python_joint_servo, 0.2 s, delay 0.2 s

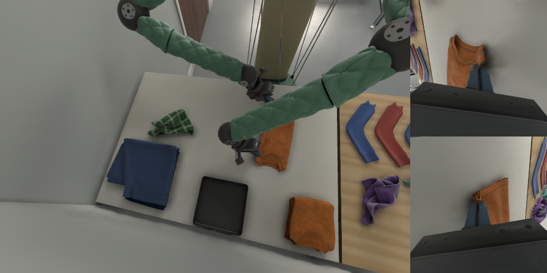R joints 60 47 -107 119 50 -31 89, 513 -37 26, 6 61 -79, 7 79 61, 5. L joints 80 -3 -126 67 80 -88 -109, 781 -63 25, 5 61 -79, -8 -79 -61, 5. Torso joints 858. Base. Camera 1038 -136 881, -32 -19 -93, -21 97 -13
right.servo_j([1.045, 0.814, -1.870, 2.076, 0.878, -0.542, 1.547])
right.gripper.move(0.005)
left.servo_j([1.399, -0.055, -2.204, 1.165, 1.403, -1.544, -1.899])
left.gripper.move(0.005)
torso.move(0.858)
base.move(0.000, 0.000, 0.000)

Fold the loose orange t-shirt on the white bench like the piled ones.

right.servo_j([1.042, 0.825, -1.877, 2.071, 0.885, -0.529, 1.529])
right.gripper.move(0.007)
left.servo_j([1.386, -0.072, -2.205, 1.141, 1.398, -1.546, -1.899])
left.gripper.move(0.007)
